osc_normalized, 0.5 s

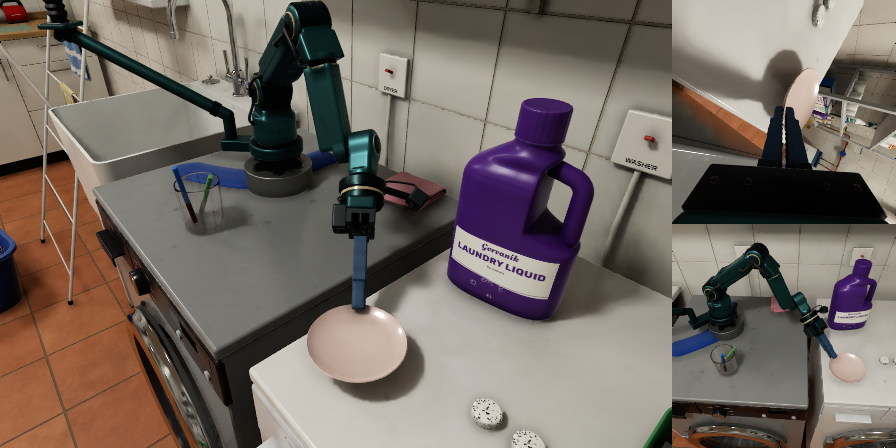R 417 198 44, 78 2 -63, 63 -1 78, 3. Camera 852 213 448, -84 -9 -54, -10 100 -1

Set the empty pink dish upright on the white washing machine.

[-0.012, 0.010, -0.064, -0.002, 0.007, 0.035, 1.00]
